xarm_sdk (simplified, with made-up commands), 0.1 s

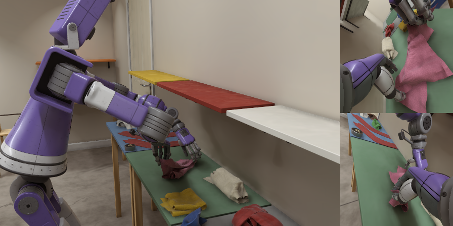R 410 46 74, 1 1 -100, 74 67 2, 0, tips 14 40 123, 21 54 125, 4 54 125, -13 50 122. L 588 125 49, 31 0 -95, -11 99 -3, 68, tips 15 -5 124, 21 -88 125, 4 -88 125, -12 -89 121. Base. Camera 17 -1287 605, 31 93 -22, 95 -32 -2
right.set_servo_cartesian([410.2, 46.1, 73.9, 179.0, -0.1, 132.2])
right.set_gripper_position(0)
right.move_thumb(14.4, 39.6, 123.2)
right.move_index(21.1, 54.2, 125.1)
right.move_middle(4.4, 54.3, 124.6)
right.move_ring(-12.6, 50.0, 122.1)
left.set_servo_cartesian([587.7, 125.3, 49.5, -178.0, 18.1, -173.2])
left.set_gripper_position(601)
left.move_thumb(15.2, -5.2, 124.0)
left.move_index(20.9, -88.1, 125.4)
left.move_middle(3.8, -88.1, 125.3)
left.move_ring(-12.4, -88.7, 121.2)
base.move(0.0, 0.0, 0.0)

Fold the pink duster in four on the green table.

right.set_servo_cartesian([410.1, 46.1, 73.9, 178.6, -0.4, 131.7])
right.set_gripper_position(4)
right.move_thumb(15.6, 45.3, 121.4)
right.move_index(20.9, 50.0, 124.0)
right.move_middle(4.4, 52.3, 123.7)
right.move_ring(-12.5, 50.1, 121.9)
left.set_servo_cartesian([584.8, 131.7, 60.3, -176.8, 15.1, -166.9])
left.set_gripper_position(603)
left.move_thumb(15.3, -5.3, 124.0)
left.move_index(20.9, -88.6, 124.9)
left.move_middle(3.8, -88.3, 125.4)
left.move_ring(-12.4, -88.7, 121.1)
base.move(-0.1, 0.1, 0.0)
